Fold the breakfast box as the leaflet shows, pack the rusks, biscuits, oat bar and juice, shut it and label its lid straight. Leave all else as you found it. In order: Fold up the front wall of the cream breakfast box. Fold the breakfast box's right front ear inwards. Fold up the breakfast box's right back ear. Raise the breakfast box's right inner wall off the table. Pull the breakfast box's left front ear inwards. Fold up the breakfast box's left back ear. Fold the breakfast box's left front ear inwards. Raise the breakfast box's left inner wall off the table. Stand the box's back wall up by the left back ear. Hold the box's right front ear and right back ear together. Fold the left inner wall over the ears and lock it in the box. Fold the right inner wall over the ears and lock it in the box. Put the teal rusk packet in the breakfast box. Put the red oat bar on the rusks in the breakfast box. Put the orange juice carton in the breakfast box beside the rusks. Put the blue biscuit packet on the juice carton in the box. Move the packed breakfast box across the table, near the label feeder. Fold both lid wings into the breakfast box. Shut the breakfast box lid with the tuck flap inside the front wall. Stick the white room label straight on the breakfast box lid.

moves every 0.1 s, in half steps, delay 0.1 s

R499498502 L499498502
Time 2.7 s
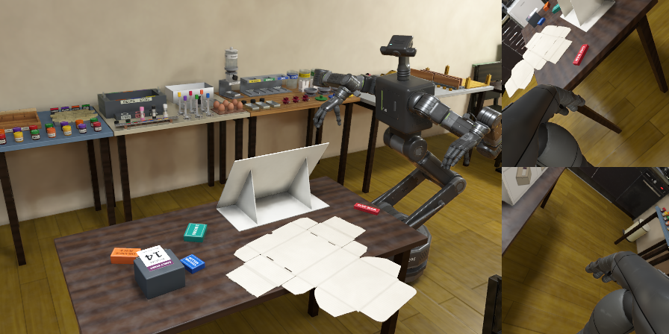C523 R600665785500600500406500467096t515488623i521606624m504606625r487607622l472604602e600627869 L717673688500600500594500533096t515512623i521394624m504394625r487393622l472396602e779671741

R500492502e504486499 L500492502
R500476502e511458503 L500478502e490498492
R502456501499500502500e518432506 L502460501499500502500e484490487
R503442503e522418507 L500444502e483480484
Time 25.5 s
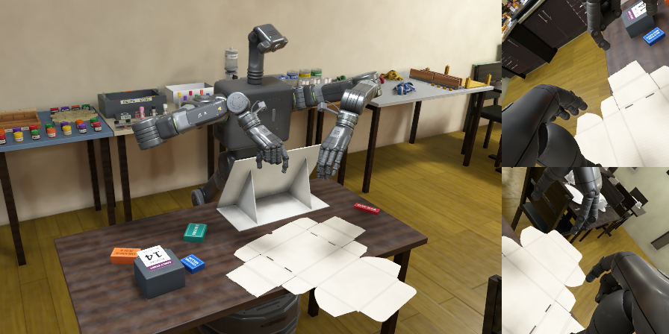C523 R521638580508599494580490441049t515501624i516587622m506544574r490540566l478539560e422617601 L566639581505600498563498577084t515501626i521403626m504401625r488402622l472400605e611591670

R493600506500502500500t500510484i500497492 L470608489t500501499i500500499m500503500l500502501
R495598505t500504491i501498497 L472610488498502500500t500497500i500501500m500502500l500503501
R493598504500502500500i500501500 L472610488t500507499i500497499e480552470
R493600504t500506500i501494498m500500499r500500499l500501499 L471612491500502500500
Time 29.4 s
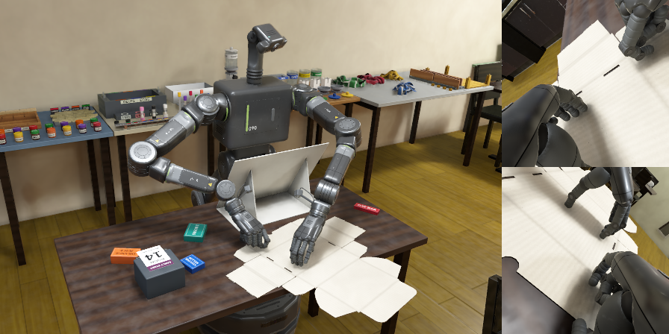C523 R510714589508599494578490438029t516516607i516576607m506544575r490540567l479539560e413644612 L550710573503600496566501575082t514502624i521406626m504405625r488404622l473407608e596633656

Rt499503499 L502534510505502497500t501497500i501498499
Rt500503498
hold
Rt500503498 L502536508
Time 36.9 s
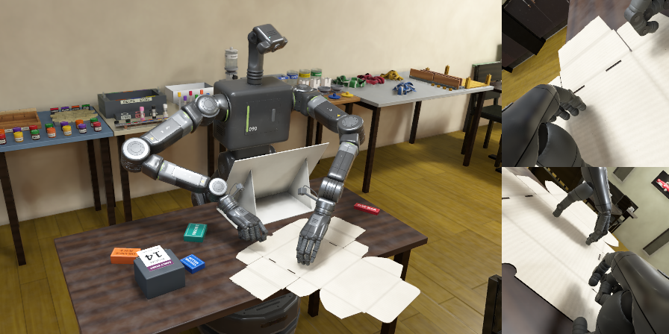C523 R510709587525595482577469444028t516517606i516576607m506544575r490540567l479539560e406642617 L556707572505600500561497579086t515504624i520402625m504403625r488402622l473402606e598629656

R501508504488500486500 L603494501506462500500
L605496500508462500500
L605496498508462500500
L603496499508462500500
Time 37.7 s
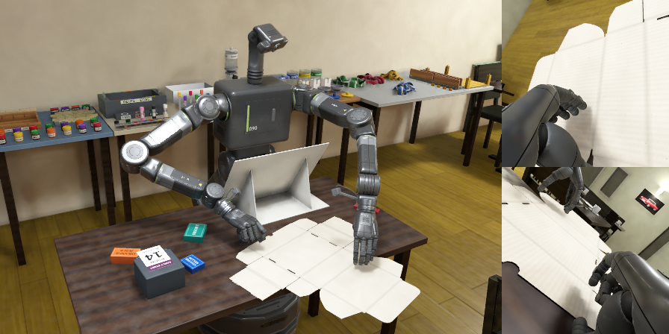C523 R510711588533591476574459446028t516517606i516576607m506544575r490540567l479539560e404646621 L596705572502599511514488598088t515505624i521402625m504402625r488401622l473405607e607624662

L544506501504484501500
L521512503502492500500
L507516502
L502516501
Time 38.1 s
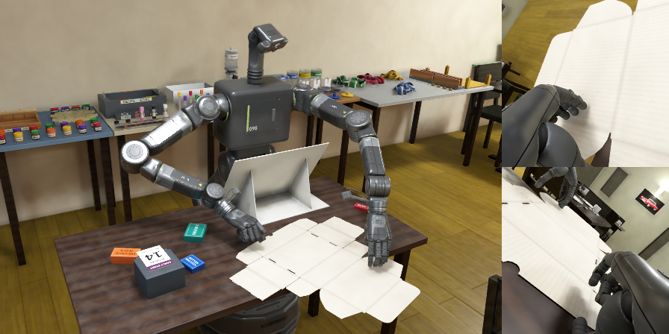C523 R510711588533591476574459446028t516517606i516576607m506544575r490540567l479539560e404646621 L604707572500599514504486599088t515505624i521402625m504402625r488401622l473405607e607626662

L500518502
L500516502
L500510502m500499500
R500498502
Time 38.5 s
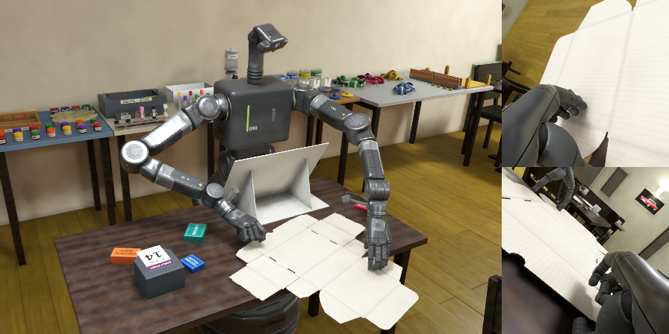C523 R510711588533591476574459446028t516517606i516576607m506544575r490540567l479539560e404646621 L605710572501599514504486599087t515505624i521402625m504402625r488401622l473405607e605629661

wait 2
Lm501499500
hold
R499496504
R498496507
Li500499500
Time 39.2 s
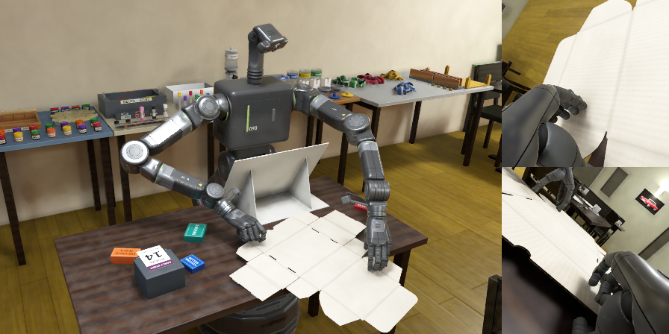C523 R510711588533591476574459446028t516517606i516576607m506544575r490540567l479539560e404646622 L605711572501599514504486599088t515505624i521402625m504401625r488401622l473405607e605629661

hold
hold
L501502504
R502498501 Lm499500500
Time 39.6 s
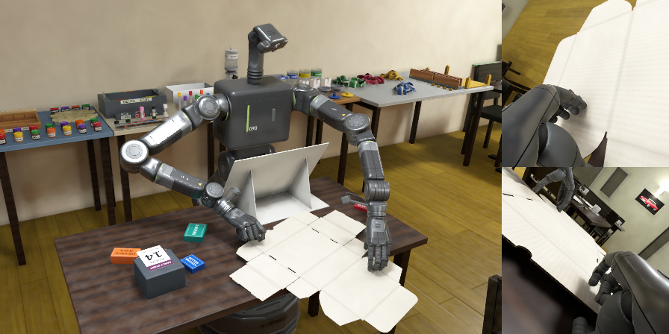C523 R509710588533591476574459446028t516517606i516576607m506544575r490540567l479539560e404646622 L605711572501599514504486599088t515505624i521401625m505401625r488401622l473405607e605629661

R509498496 L500502502i500501500
R515498488 L500500502
R520498482
R520498482
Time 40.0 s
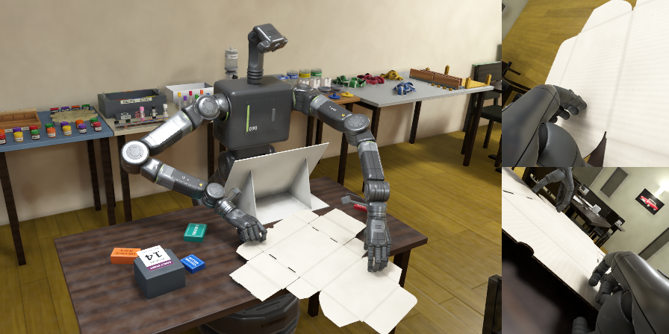C523 R511710587533591476574459446028t516517606i516576607m506544575r490540567l479539560e405647621 L605711572501599514504486599088t515505624i521401625m504401625r488401622l473405607e605630661

R521498484
R519498485 L501496504
R512498491 L501482504
L497468503
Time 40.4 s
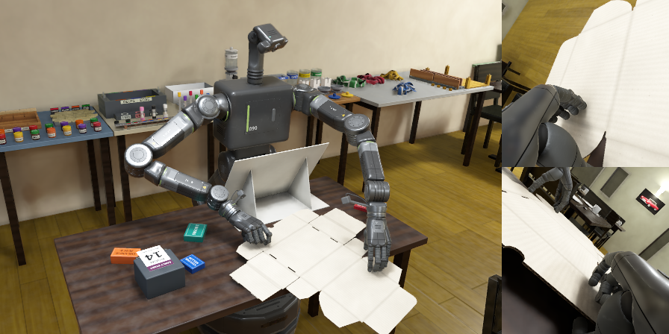C523 R515711583533591476574460446028t516517606i516576607m506544575r490540567l479539560e408648619 L605711572501599514504486599089t515505624i521401625m504401625r488401622l473405607e605630661

L483462504498506500500
L465468507496516501500
L437478512494528500500e512472505
L415486515494536500500e507476502
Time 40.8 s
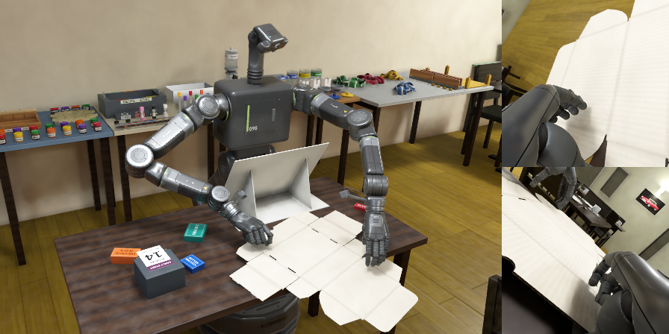C523 R515711583533591476574459446028t516517606i516576607m506544575r490540567l479539560e409649618 L601705573501599513508487599088t515505624i521402625m504401625r488401622l473405607e608625662

L402492519492540500500e502480500
L402492519492540500500e500492500
L400492519492542500500e495496497
L402492519492542500500
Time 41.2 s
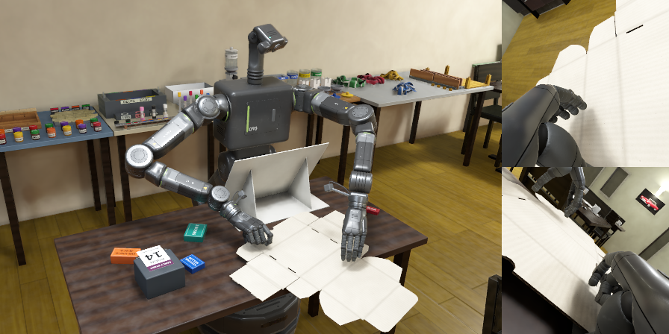C523 R515710583533591476574459446028t516517606i516576607m506544575r490540567l479539560e408649618 L584704575505600507533492594088t515505624i521402625m504401625r488401622l473405607e609621663

L404494518492540500500
L409496517492538502500
L431514513494528501500
L461532510496516501500
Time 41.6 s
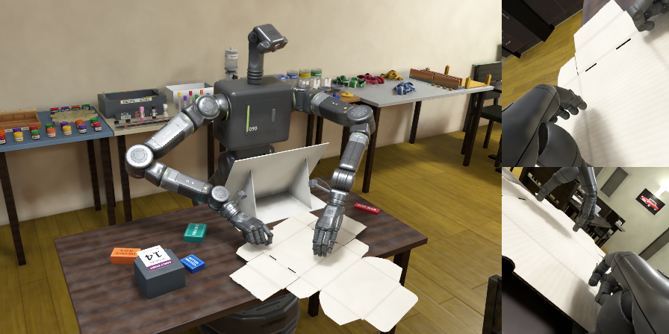C523 R515711583533591476574459446028t516517606i516576607m506544575r490540567l479539560e408649618 L565703578506600500557496582088t515505624i521402625m504401625r488401622l473405607e607622661

R502498501 L487536505
R504498499 L497532503
R504496499 L500526502
R504496499 L499528504
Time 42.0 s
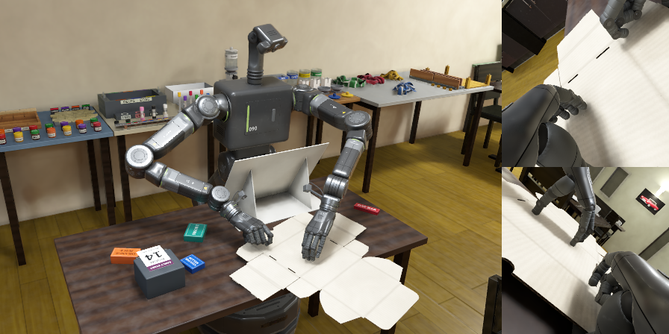C523 R515711582533591476574460446028t516517607i516576607m506544575r490540567l479539560e409649618 L560709579506600498563498578088t515505624i521402625m504401625r488401622l473405607e605627660

R504494499 L501532504i500499500e488518495
R506496499 L501540506e486520493
Lm501500500
R504496499t501502499 L504536507m501499501
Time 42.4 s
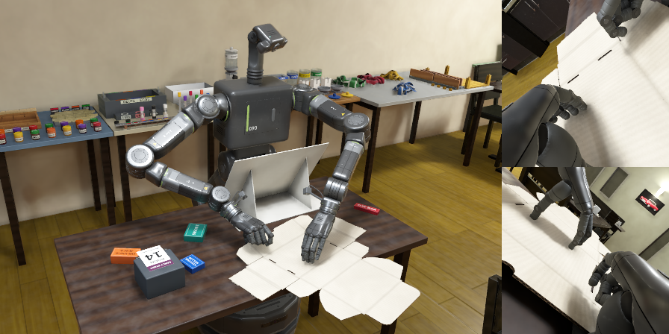C523 R516711582533591476574459446029t516516607i516576607m506544575r490540567l479539560e409649618 L559711578504600495563501578088t515506624i521403626m504402625r488401622l473405607e604629661

Li501497500
Rt501502498 Li501496500
Lt500498501
R509486494503500505500t501502498 Lt500497501i500495499
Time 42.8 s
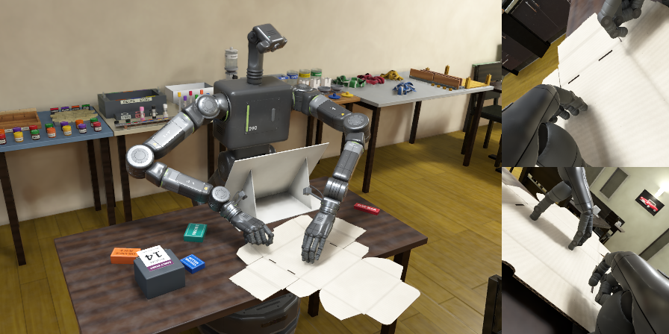C523 R516711582533591476574459446028t516517607i516576607m506544575r490540567l479539560e409649618 L559710578503600495563502578088t515506624i521404626m504402625r488401622l473405607e604630661

R517468485509502512500t501502498 Li500495498m500498500
R529452474515502519500t501502498 L504536509507502496500
R539450465516502523500e549448440 Lm500497501
R547460457516500523500 Lt500496501
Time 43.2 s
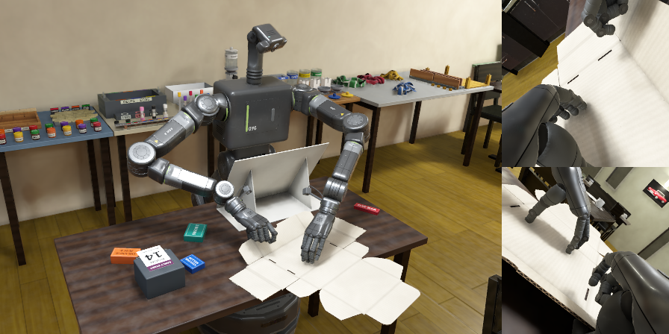C523 R518705579526595481576468443027t516518606i516576607m506544575r490540567l479539560e412645613 L559711578504600495563501578089t515506624i521401625m504402624r488401622l473405607e604630660

R552472454513500519500
R554486451512500514500 Lt500495501
R553500449506500509500 Lt500494501i500501500m500496503
R550514452 Lm501496503
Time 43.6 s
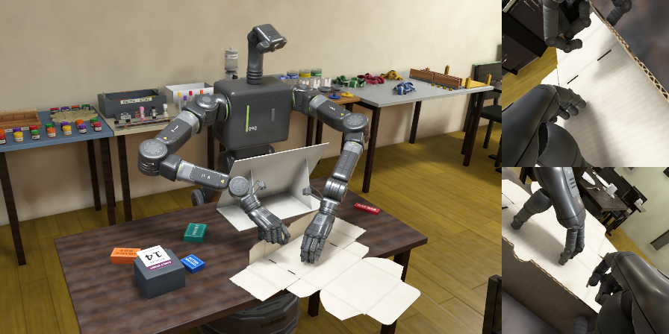C523 R527701571515598489579481441027t517518606i516576607m506544575r490540567l479539560e424639603 L559711577505600495563501578091t515507624i521399625m503403624r488401622l473404607e604629660

R544528456 Li500502501m501496503
R540536461 Lt500494501i500502501
R532540465 Lm502496502
R525536475t500500499 Lm503496502
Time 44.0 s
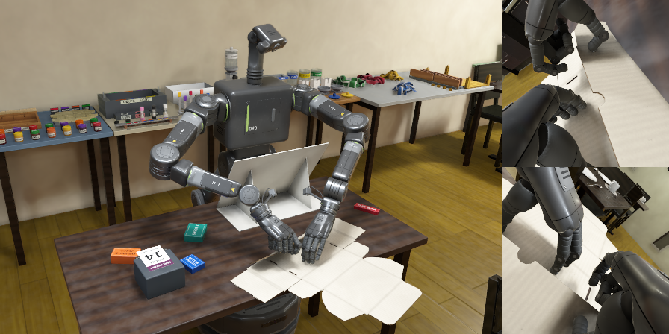C523 R535705564514598489579482441026t516519606i516576607m506544575r490540567l479539560e434641599 L560710577505600495562501578089t515505625i521401625m501401625r488401622l473404607e604629660

R515528486t500499500 Lt499495500
R502516500
R488494511 Lt502495501i500502500m504500500
R477466522t502497501e464476505 Lt502492502i500505501m503503500
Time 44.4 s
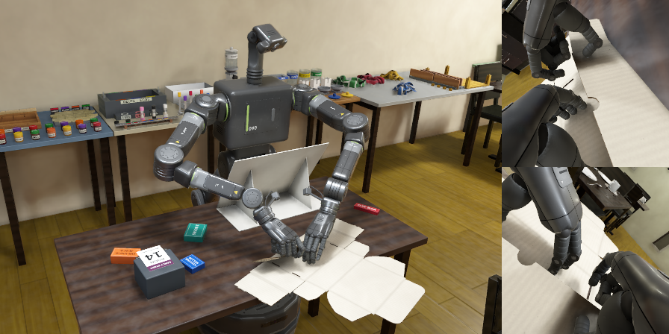C523 R536706562514598489579482442025t515520605i516576607m506544575r490540567l479539560e437642599 L560711577505600494562501578090t513505624i521401626m501399626r487401622l473404606e604629660

R468434529t502497501
R462422530500496502500 Lt501493502i500503501
R456428523499488504500 Lt502494501i501502500
R450452513496478509500 Lt502493501
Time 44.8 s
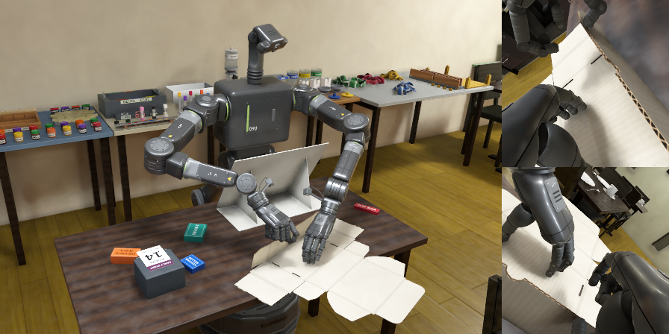C523 R530694568514598489580483443029t517516607i516576607m506544575r490540567l479539560e430636600 L560711577505600495563501578089t513505625i520402626m502399625r487401622l473404606e604629660

R448478505493468514500 Lt502490502i501505501m502503501
R448494499494464516500t499501500 Lt502491502i501504501l499497499
R451502496493464514500 Lt502493501i501503501m502502501
R451502494493464514500
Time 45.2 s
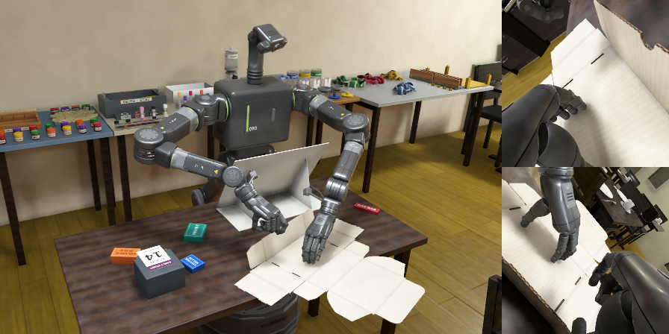C523 R520689569508599487591488461028t516517607i517576607m506544575r490540567l479539560e421628602 L560711577505600495563501578089t513505625i520402625m503399625r487401622l473402606e604629660

R451502496493464514500 Lt502491501i501504501m502503501
R451500494493464514500 Lt502492502
R450502496494464516500 Lt502493502i501503501m502502501
R451502496492464517500e482486511 Lt502495501i501502501
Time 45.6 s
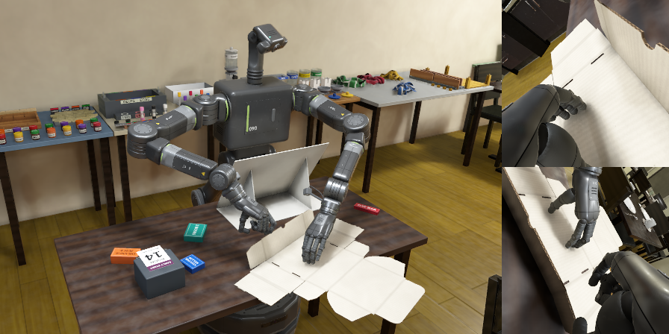C523 R510690568502599483599495485028t516517607i516576607m506544575r490540567l479539560e416625605 L560711577504600495563501578089t513505624i520402625m502399625r487401622l472401605e604629660

R451502496491464515500 Lt502493501i501503501
R451502496493462514500 Lt502489502i501505501m501503501
R450502496493462514500 Lt502487502i501506501m501504501
R453502495493464514500
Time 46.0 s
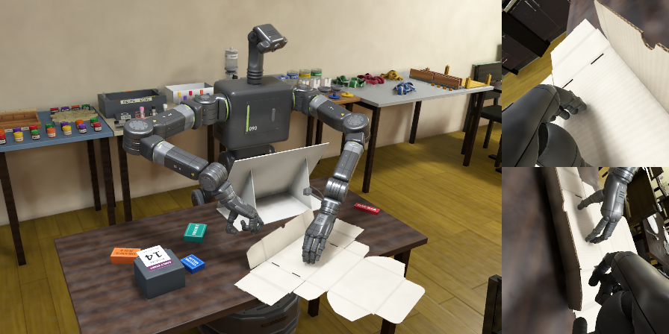C523 R499690567497598478599505510028t516517607i517576607m506544575r490540567l479539560e412623608 L560711577504600495563501578089t513505625i520402626m503399625r487401622l472401605e604629660

R456502497493466514500
R466500496495474512500 Lt502486502
R483500498498486507500
hold
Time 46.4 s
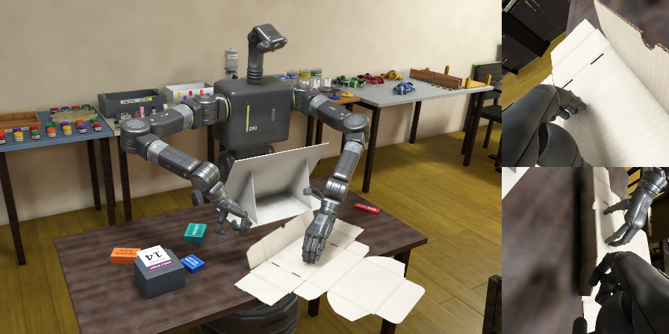C523 R491690567495596473595513529028t516517607i517576607m506544575r490540567l479539560e409623610 L560711577504600495563501578089t513505625i520402626m503399625r487401622l472401605e604629660

hold
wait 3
R503502497
R505502495
hold
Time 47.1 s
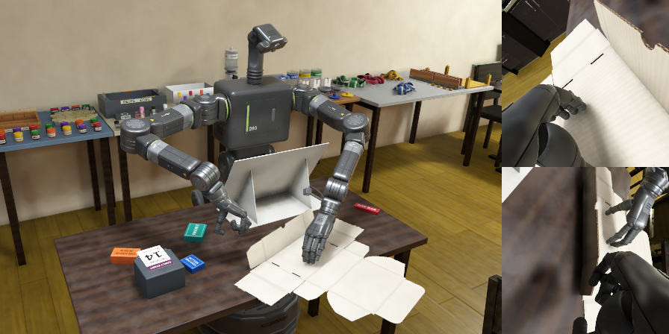C523 R491690567495596473595514530028t516517607i516576607m506544575r490540567l479539560e409623610 L560711577504600495563501578089t513505625i520402626m503399625r487401622l472401605e604629660

hold
hold
R502502508500502500500 L502526522508506498500
R503502520500504500500 L502516531508510498500
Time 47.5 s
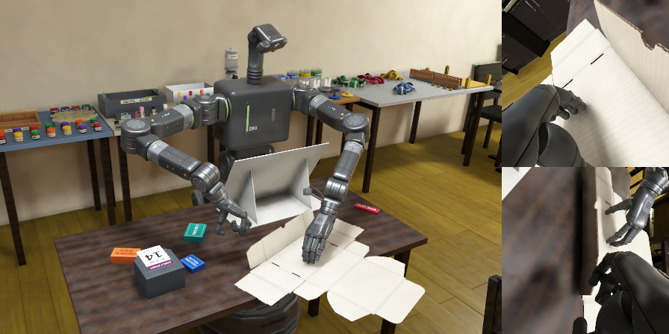C523 R491690566495596473595514529028t516517607i516576607m506544575r490540567l479539560e410623609 L560711577504600495563501578089t513504625i520402626m503399625r487401622l472401605e604629660

R503502534500508500500 L502514539506516499500
R501498545500512500500 L502516541506520499500t503489501i501507501
R501498553500514500500 L504516540504522499500t503493500
R503500559500514500500 L504518540504522499500t503497500i501504500
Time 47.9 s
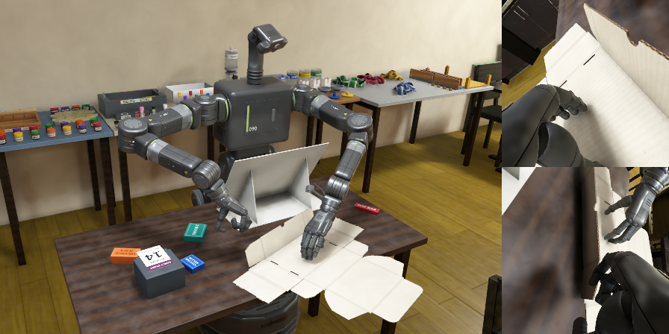C523 R491691573493596473596514524028t516517607i516576607m506544575r490540567l479539560e407622612 L560710582505600496571499571077t513494626i520405626m503401625r488401622l472401605e607629663

R503502559500512500500 L504518538504522499500t502502500i501501500m501501500
R501502560500514500500 L504518538504522499500t502505500i501500500m501502500
R502502555500514502500 L505518538504522499500t501506500i501499500
R503500551500512500500 L505520538504522499500t501507499i501498500m500501500
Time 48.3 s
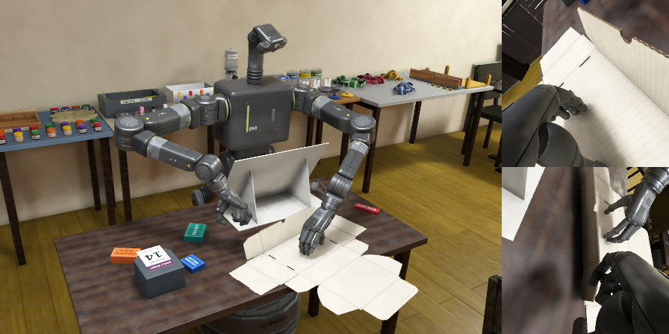C523 R491691584491596474598514514028t516517607i516576607m506544575r490540567l479539560e403622615 L560710588504600496580499560076t514494626i520405626m504402625r488401622l472401605e611632666

R502500541500508500500 L504528532504516499500t501506499e504516509
R502500531500506500500 L504538526503510497500t500506499m501500500e499516504
R502500516 L504538517i501499500e496516501
Le496518499
